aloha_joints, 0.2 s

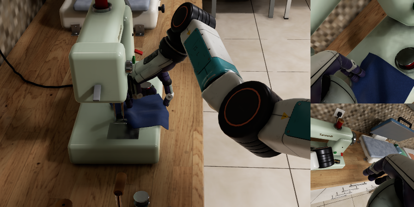R joints 120 30 -77 102 -96 100 -110, 483 -45 460, 0 0 -100, 100 0 0, 93, tips 15 -10 122, 21 103 119, 4 105 123, -13 105 119, -28 101 98. L joints 68 6 -50 47 11 -93 71, 707 149 90, -7 5 -100, -68 -73 1, 70, tips 15 -5 122, 24 -90 122, 6 -90 123, -9 -31 78, -18 -32 70. Torso joints 482. Camera -1 705 704, 64 -52 -57, -65 -76 -3
[1.184, 0.104, -0.865, 0.828, 0.185, -1.615, 1.246, 0.75, 0.015, -0.005, 0.122, 0.024, -0.090, 0.122, 0.006, -0.090, 0.123, -0.009, -0.031, 0.078, -0.018, -0.032, 0.070, 2.089, 0.530, -1.350, 1.778, -1.674, 1.737, -1.917, 1.00, 0.015, -0.010, 0.122, 0.021, 0.103, 0.119, 0.004, 0.105, 0.123, -0.013, 0.105, 0.119, -0.028, 0.101, 0.098, 0.482]

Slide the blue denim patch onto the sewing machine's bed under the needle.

[1.228, 0.055, -0.853, 0.661, 0.193, -1.529, 1.222, 0.75, 0.015, -0.005, 0.122, 0.024, -0.090, 0.122, 0.006, -0.090, 0.123, -0.009, -0.031, 0.078, -0.018, -0.033, 0.070, 2.089, 0.529, -1.349, 1.777, -1.674, 1.737, -1.917, 1.00, 0.015, -0.010, 0.122, 0.021, 0.103, 0.119, 0.004, 0.105, 0.123, -0.013, 0.105, 0.119, -0.028, 0.101, 0.098, 0.482]
